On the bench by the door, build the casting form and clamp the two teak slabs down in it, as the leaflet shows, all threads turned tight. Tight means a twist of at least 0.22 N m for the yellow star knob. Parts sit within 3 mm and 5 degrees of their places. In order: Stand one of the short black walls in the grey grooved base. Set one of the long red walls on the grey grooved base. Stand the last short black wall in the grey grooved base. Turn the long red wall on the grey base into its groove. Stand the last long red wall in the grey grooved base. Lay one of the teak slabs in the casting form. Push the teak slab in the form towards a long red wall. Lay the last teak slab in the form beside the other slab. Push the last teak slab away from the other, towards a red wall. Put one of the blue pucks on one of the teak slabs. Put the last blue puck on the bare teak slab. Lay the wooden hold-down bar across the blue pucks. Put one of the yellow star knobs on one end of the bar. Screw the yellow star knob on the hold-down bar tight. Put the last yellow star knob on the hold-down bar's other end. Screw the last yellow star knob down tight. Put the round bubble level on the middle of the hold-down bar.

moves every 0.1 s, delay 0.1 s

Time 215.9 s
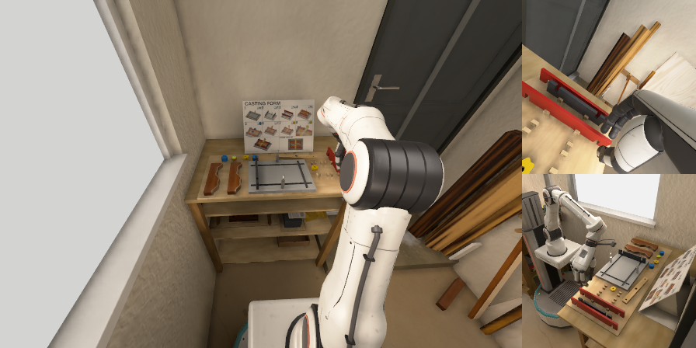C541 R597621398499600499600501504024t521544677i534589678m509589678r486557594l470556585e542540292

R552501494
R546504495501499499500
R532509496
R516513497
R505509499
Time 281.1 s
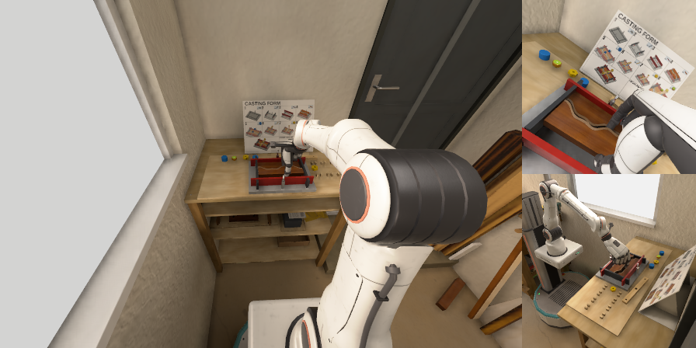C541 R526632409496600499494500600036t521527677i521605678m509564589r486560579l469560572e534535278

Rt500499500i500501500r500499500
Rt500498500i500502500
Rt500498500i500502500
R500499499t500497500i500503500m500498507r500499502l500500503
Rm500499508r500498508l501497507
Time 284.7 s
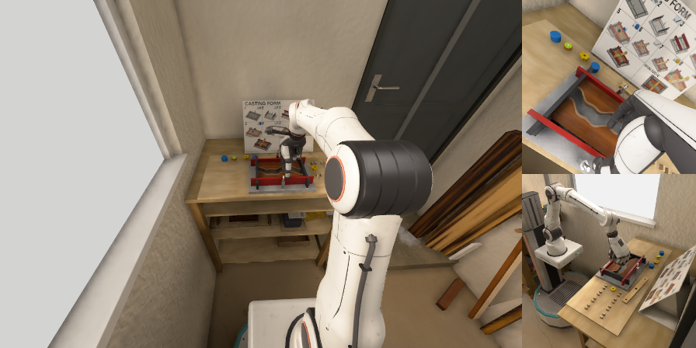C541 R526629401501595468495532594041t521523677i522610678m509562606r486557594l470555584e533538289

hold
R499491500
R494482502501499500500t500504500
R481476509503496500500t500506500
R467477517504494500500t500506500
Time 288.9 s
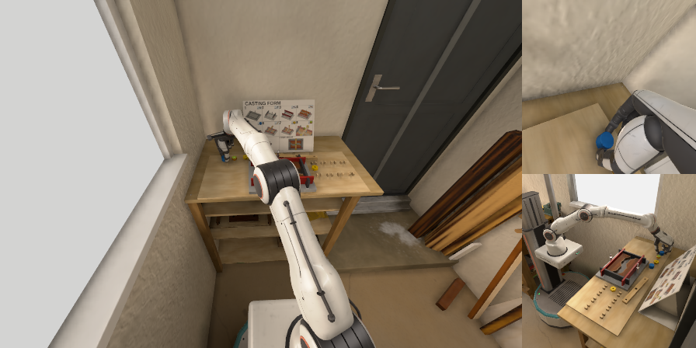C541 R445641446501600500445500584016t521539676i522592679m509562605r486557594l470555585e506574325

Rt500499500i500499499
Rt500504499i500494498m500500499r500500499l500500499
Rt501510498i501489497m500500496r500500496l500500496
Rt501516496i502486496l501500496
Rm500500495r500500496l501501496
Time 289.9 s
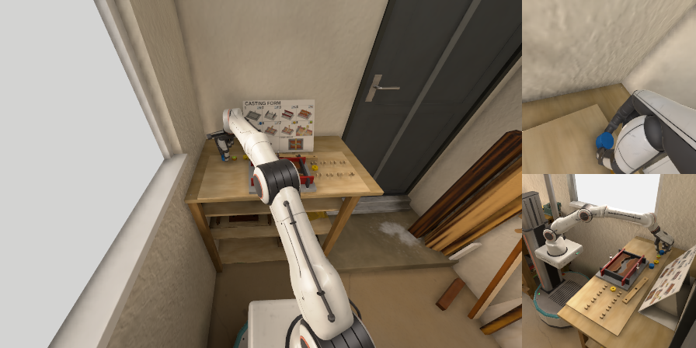C541 R446638446500600500446500584014t521540676i522590678m509562595r486558585l470557576e506573325

R517461489500495500500m500500496r499501496l500501497
R529466482500492500500m500500496l500501497
R539476476499489500500
R545488473499487501500t502515496m500501497r500502498l500501498
R547496472499486500500
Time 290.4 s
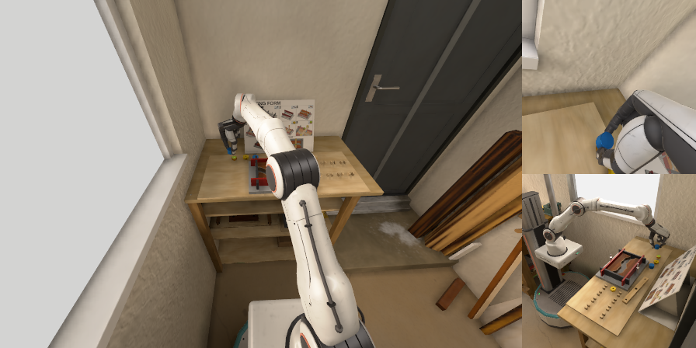C541 R461623437500600501432499574014t521540676i522590678m509563590r486559580l469559573e517558315

R548499471499486500500
R547499471498486500500
R548500471498486500500
R548500471498486500500
R548500471498486500500
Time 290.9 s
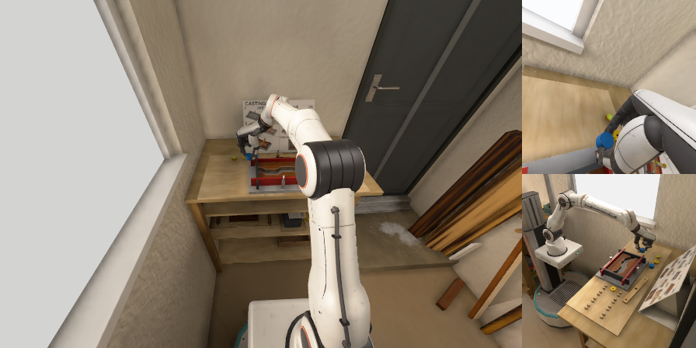C541 R486623421500600501416499554015t522541676i522590678m509563589r486560580l469559572e529547305

R548500471498486499500
R547500471498486499500
R546500471498487499500
R545502472498487500500
R542503474498487500500
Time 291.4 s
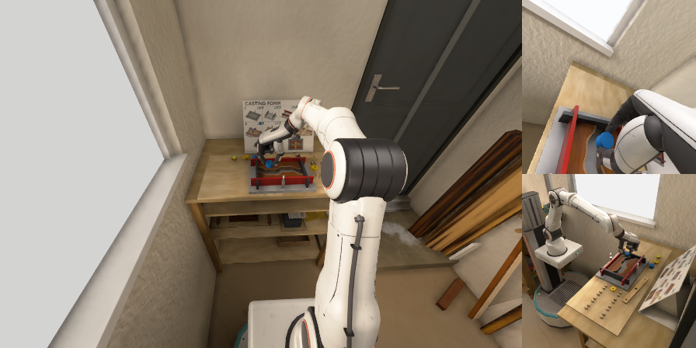C541 R511623406499600502405499531015t522541676i522590678m509563589r486560580l469559572e537543298

R531506481498491499500
R520507488497494499500
R510505493
hold
hold
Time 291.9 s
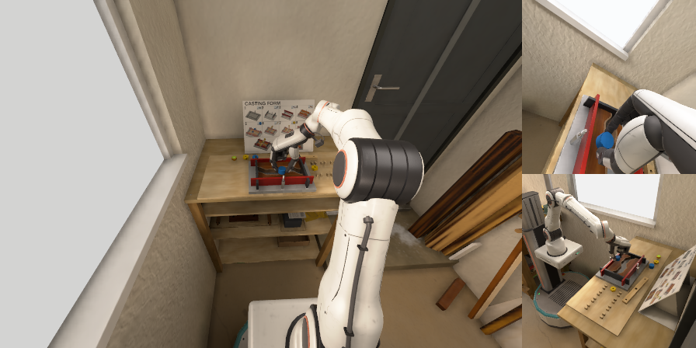C541 R521625400500600500402500521015t522541676i522590678m509563589r486560580l469559572e540543298

hold
hold
hold
R500507500
R500514500500500499500
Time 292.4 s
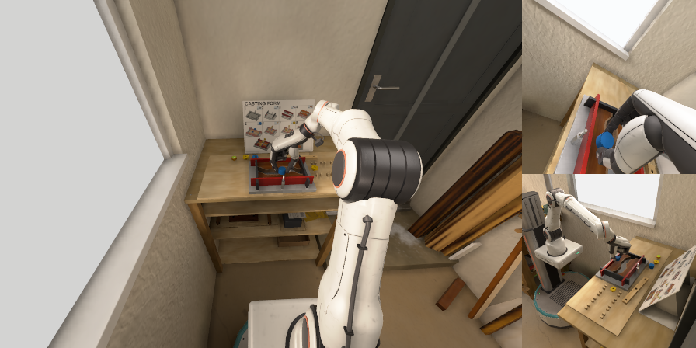C541 R521626400500600499402500521015t522541676i522590678m509563589r486560580l469559572e540543298

R500515500
R500510499t501511498i501490498r500501500
R500505498t500504499i500496499
Rt500499500i500501500r500499500
R500499499t500499500r500499500
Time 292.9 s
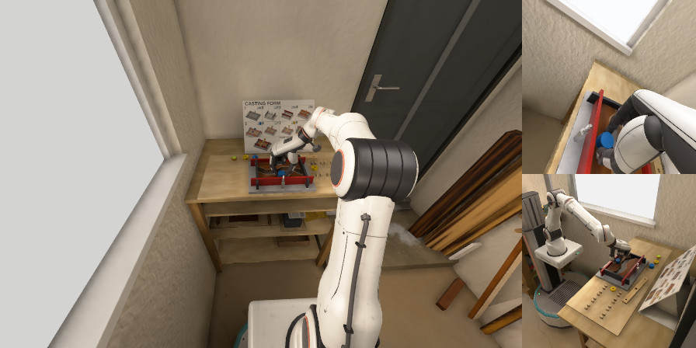C541 R521632400501600499402501521017t521539676i521591678m509563589r486560580l469559572e540544299

Rt500498500i500502500
Rt500498500i500502500
Rt500494500i500507500m500499503r500500502l500499502
Rr500499503l500499504
Rt500497500i500505500m500499512r500498508l500498504
R500499499m499499512l501498508
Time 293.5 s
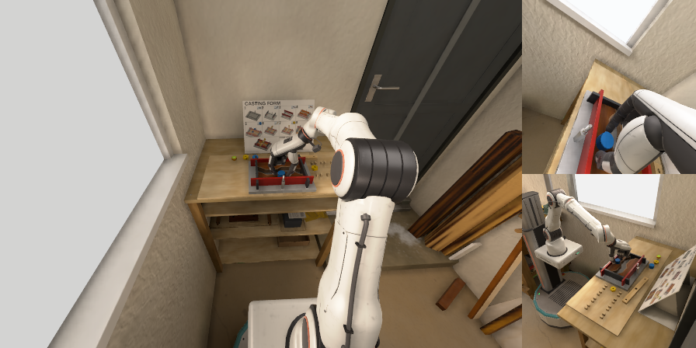C541 R521631400501600499402501521026t521533676i521599678m509562594r486558584l469558575e540544299

Rm499499510l501499505
Rm500500503r500500503l501500505
R500499499m500501503r500500503
Rl500500502
Rr499500503l500500502
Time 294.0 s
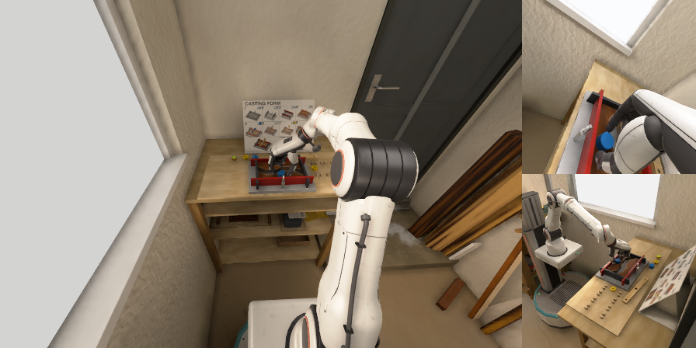C541 R520631400501600499402501521026t521533676i522600678m509562604r486558591l469557582e540544299

R500495499r499500503
R500488500l501499501
R496480505500501501500i500499500l501499501
R490475515500503501500t500504499i500495499m500500499r500500499l501499500
R483479526501504501500t500501500i500498500m500500501r500500501l500500501
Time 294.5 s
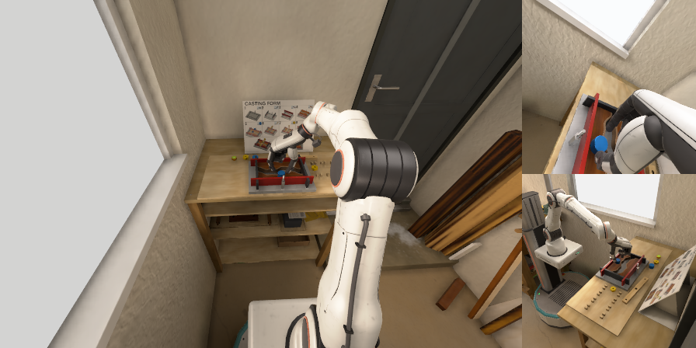C541 R517623405500600499403500524023t521535676i522598678m509562604r486557593l470556584e539545300

R476490534501505502500t500502500i500497500m500500501r501500500l501500500
R473498539501507503500t501507499i501493499m500500497r500500497l500500497
R473501540502507503500t500499501i500499500m500500501r500500501l501500500
R473500539502507503500t500504500i500495499m500500499r500500499l500500499
R472499540503507503500t499497501i499503501m500500502r500500502l500500502
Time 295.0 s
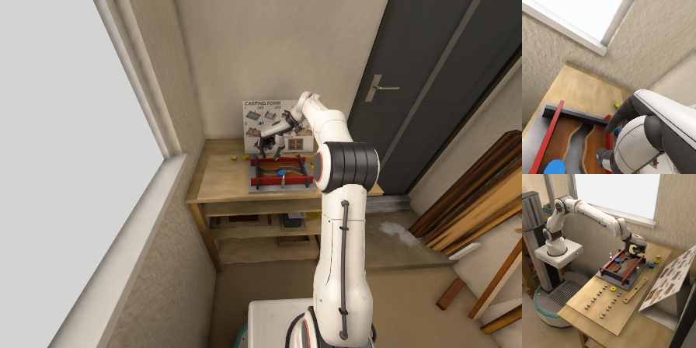C541 R504621425496600499406496534020t522537676i522595678m509561604r486557593l470556584e536555315

R473500540503507503500l500500501
R473501540503507503500
R476508536503506503500
R481520528503505503500
R488525518503503502500
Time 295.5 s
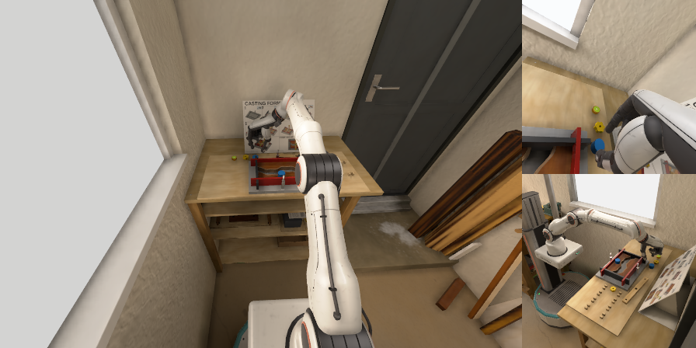C541 R490627445492600502411492545021t521536677i522597678m509561605r486557594l470556585e531573330

R495522508
R499514502502501501500
hold
hold
hold
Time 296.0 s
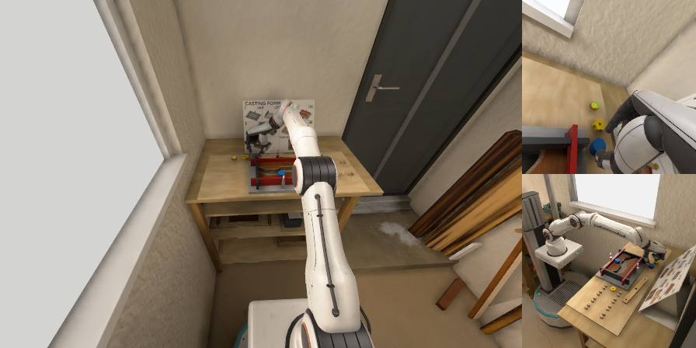C541 R489633447491600504412490546022t521536677i522597678m509561605r486557594l470556585e531574330

hold
R501502499499500498500
R500504500498500495500
R499508500497500494500
R499511500497500494500
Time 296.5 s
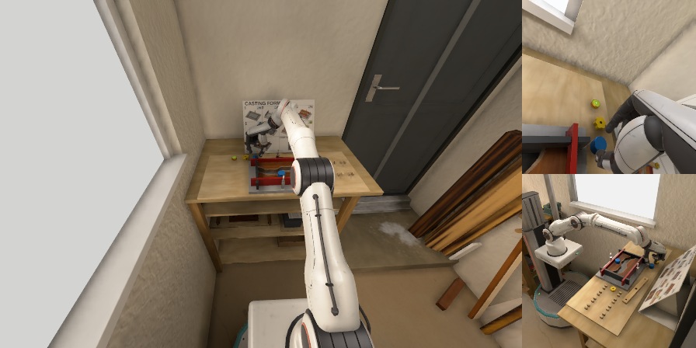C541 R489635447497600501411496546022t521536677i522597678m509561605r486557594l470556585e529578332

R500514499498500496500
R500514499t500503500i500496500
R500509498t500506500i500494500
Ri500494500
R501499499t500505500i500493500
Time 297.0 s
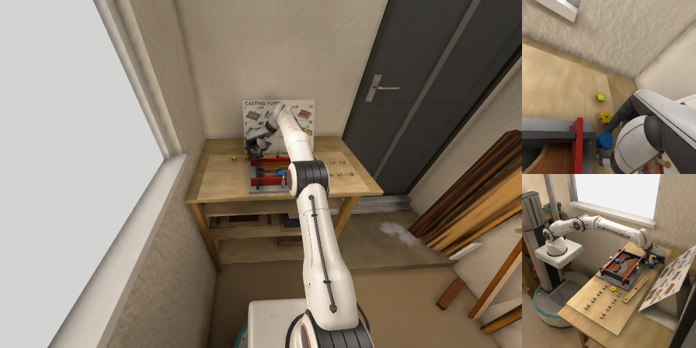C541 R489641447500600499411501546016t521540677i522593679m509561605r486557594l470556585e528580333

Rt500503499i500495499
Rt501508498i501490497m500500497r500500497l501500497
Rt501514496i502486495m500500495r500500496
Rt501516496i502486496r500500496l501501496
Rt501517496i502485496m500500495r500500496l501501496
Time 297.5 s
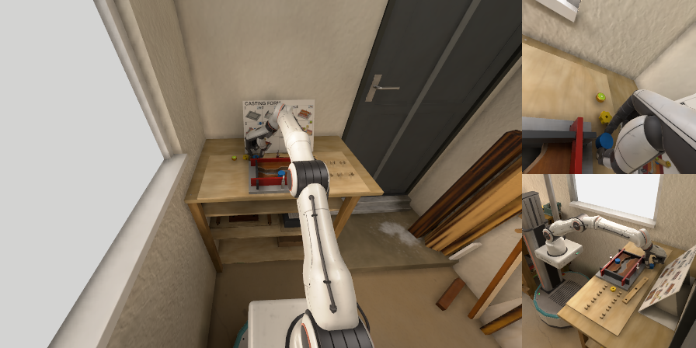C541 R489641447500600499411500546014t521541677i522590678m509562600r486557590l470556581e528580333

Rm500500496r500500496
Rt502516496m500500496r500501496l500501497
Rm500500496r500501496l500501497
Rm500500496r500501496l500501497
R500498499m500500496r500501496l500501497
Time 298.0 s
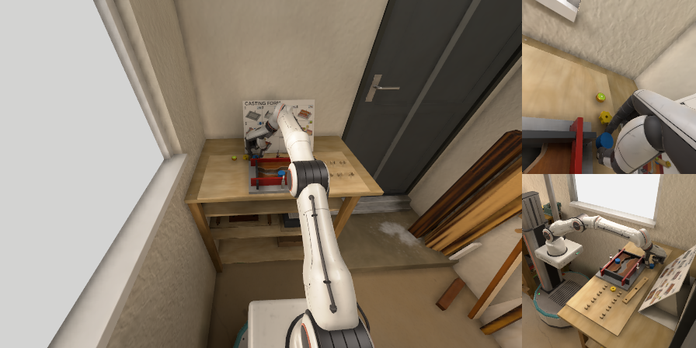C541 R489641447500600500411500546014t521541677i522590678m510562594r486558583l470558575e528580333

R500490499m500500496r499501496l500501497
R501480498
R503466497500499500500m500501498r499502498l500501498
R507458493500498500500m500502498
R518467485500496500500
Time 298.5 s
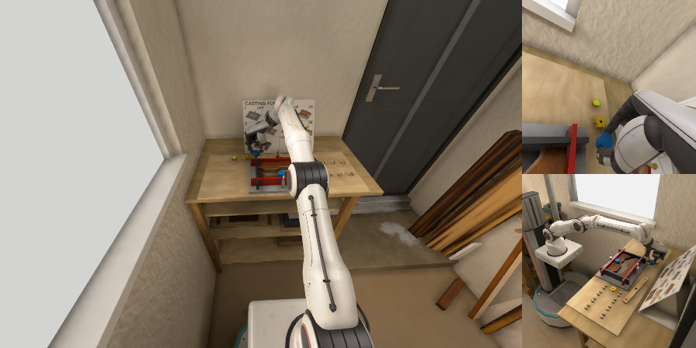C541 R490628446500600500410500544014t521541677i521590678m510563590r486560580l469559572e529582334

R528480477500494500500
R535490471499492500500
R540495467499490500500
R543499466499490500500
R542500466499490500500
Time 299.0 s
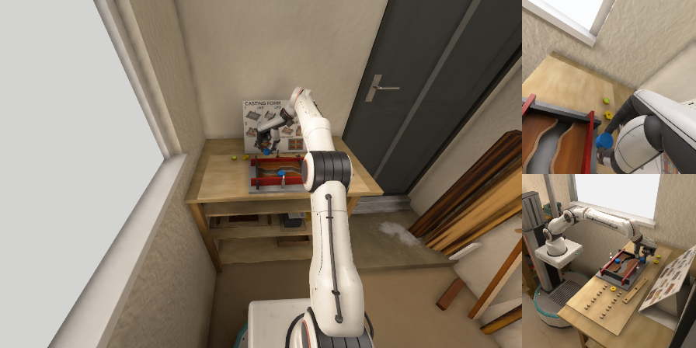C541 R511622430500600501404500528015t521541677i521590678m510564589r486560580l469559572e537563322

R534503471499491500500
R523507480498494500500
R513508489
R506504495498499499500
R501500498
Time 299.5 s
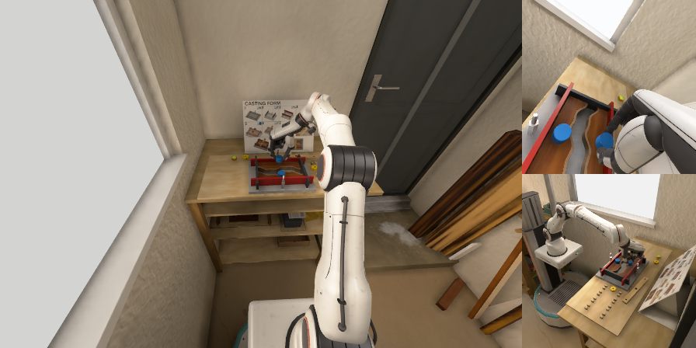C541 R520625423500600500402500521015t521541677i521590678m510564589r486560580l469559572e541558318

hold
hold
R499506499
R498513499
R499514499
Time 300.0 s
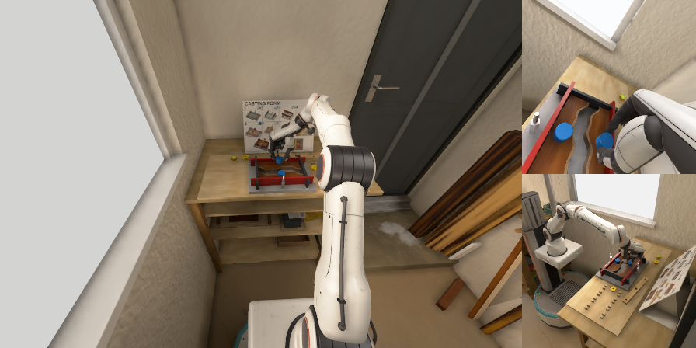C541 R519629423500600499402500521015t521541677i521590678m510564589r486560580l469559572e541559318

R500510499t502512497i502488497r500501500
R501505499t501504499i501496499
Rt500499500i500501500r500499500
Rt500499500r500499500
R500499499t500498500i500502500
Rt500498500i500502500
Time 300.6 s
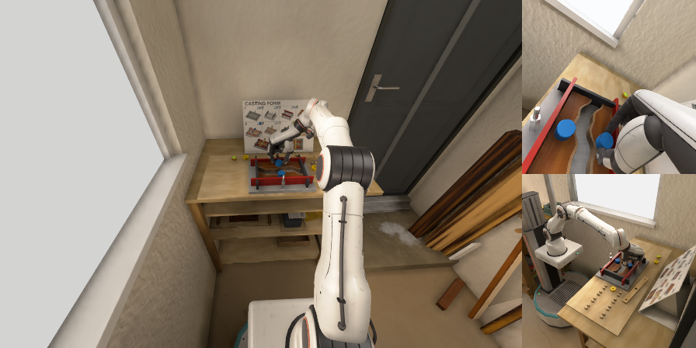C541 R519631423500600499402501521018t521539677i522593678m510564589r486559580l469559572e541559318

Rt500494500i500506500m500499502r500500502l500499502
Ri500506500m500499508r500497504
Rm499497511r500498508l501497507
Rm499498511l501499504
R500493499m499500508r500500504l501498507
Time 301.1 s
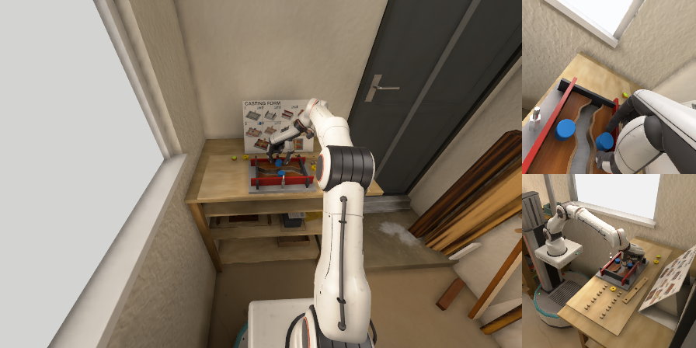C541 R519631423500600499402501521025t521533677i522600679m509561600r486557587l469557578e541559318

R500485499m500500503r500500503l501499506
R502472500500502500500m500501503r500500503
R503460502500504500500t500502500i499497500r500500505l501500503
R506460506500508500500i500496499
R509469510500514500500t501507499i501492498m500500499r500500501l500500499
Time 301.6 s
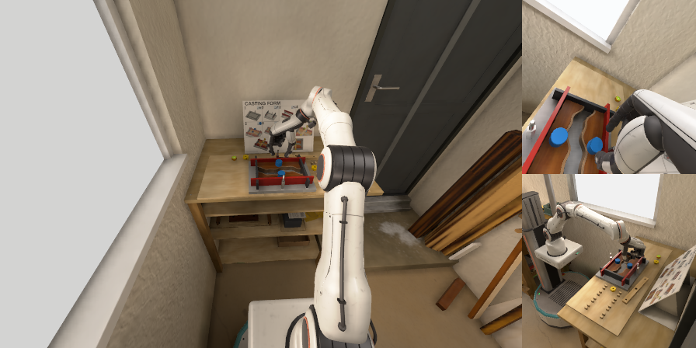C541 R521615424500600499404500528024t521535677i521598678m509561604r486557593l470556584e541558318

R511482512500517500500t500502500i500498500m500500501r500500501l500499500
R511492512500518500500t500504499i500496499m500501500r500500499l500500499
R511499512501518500500t500508498i500492498m500501497r500501496l501501497
R512500512501518500500t500499500i499501500m500500501r500500501l500500501
R512499512501518500500
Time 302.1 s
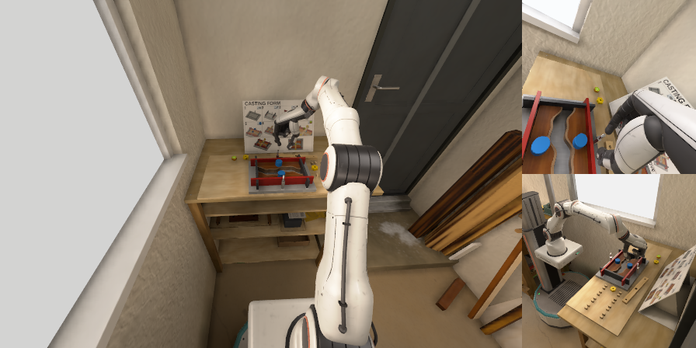C541 R526610431500600499418501558012t522542675i522590676m509562602r486557591l470556582e542556315

R512500513501518500500m500500503l500500502
R512501513501518499500
R512500512501518499500l501500500
R511500512502518499500
R511500512502518499500
